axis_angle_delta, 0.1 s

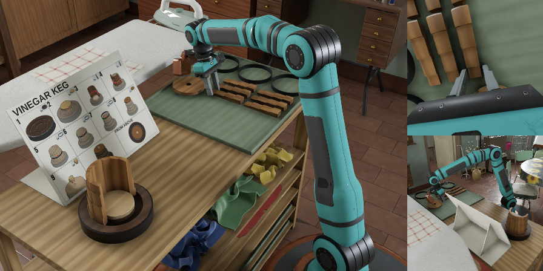R 731 -242 22, -28 -2 -96, -7 100 0, 35. Camera -172 965 938, 49 -63 -60, -79 -62 0

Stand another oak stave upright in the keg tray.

position: 0.0 0.1 0.1; rotation: 0.66 0.75 -0.01 0.1; gripper: 1.4
